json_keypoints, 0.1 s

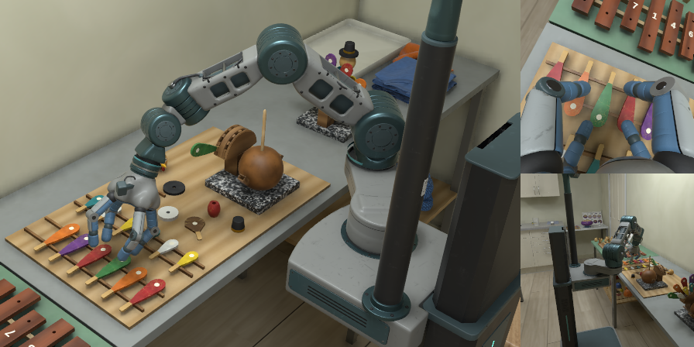R 476 346 77, 0 52 -86, 92 -33 -20, 73, tips 0 -46 158, 46 0 157, 0 46 158, -46 0 158. Base. Camera -515 1151 1114, 51 -66 -56, -76 -64 6
{"arm": {"points": [476.4, 283.8, 180.2, 433.0, 360.9, 86.8, 518.9, 330.5, 68.1], "thumb": [0.0, -46.4, 157.8], "index": [46.2, 0.0, 157.4], "middle": [0.0, 45.8, 157.6], "ring": [-46.5, 0.0, 157.7]}, "base": [0.0, 0.0, 0.000]}

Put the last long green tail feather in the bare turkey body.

{"arm": {"points": [477.8, 268.3, 176.7, 438.3, 361.7, 97.4, 515.2, 320.2, 65.0], "thumb": [0.0, -46.8, 157.5], "index": [46.1, 0.0, 157.7], "middle": [0.0, 46.4, 157.4], "ring": [-46.4, 0.0, 157.7]}}
